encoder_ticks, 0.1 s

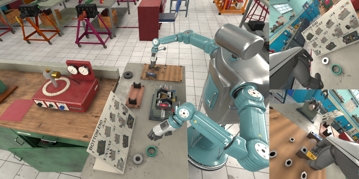R joints 91 66 -97 62 132 -69 -85, 512 -449 40, 0 0 -100, 36 93 0, 16, tips 15 30 124, 24 61 125, 6 61 125. L joints 104 74 -81 114 66 -82 58, 508 384 203, 0 0 -100, -95 -31 0, 31, tips 16 -15 108, 16 -79 109, 6 -44 74. Torso joints 286. Base. Camera 561 781 938, 9 -71 -70, -100 -6 -7
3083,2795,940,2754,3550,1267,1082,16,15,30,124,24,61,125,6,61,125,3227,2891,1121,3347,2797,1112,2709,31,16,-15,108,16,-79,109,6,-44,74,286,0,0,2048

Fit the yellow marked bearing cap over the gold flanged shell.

3083,2796,940,2755,3550,1267,1083,0,16,47,119,23,54,123,6,54,122,3227,2891,1121,3347,2797,1113,2708,31,16,-15,108,16,-79,109,6,-44,74,286,0,0,2048
